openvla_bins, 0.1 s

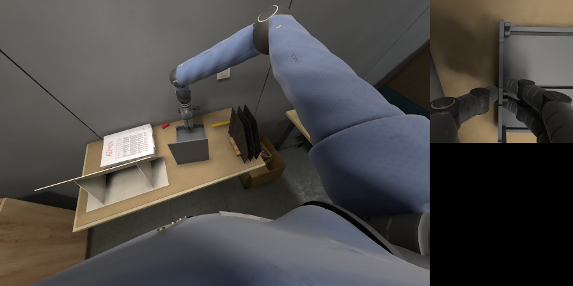R -175 -125 989, -1 56 83, 12 83 -55, 2, tips 0 -14 176, 15 10 177, -15 12 177. Base. Head -5 56. Camera 1729, 0 -55 -83

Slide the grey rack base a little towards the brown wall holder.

128 128 128 128 128 128 13 128 126 128 128 129 128 128 129 128 128 128 128 128 128
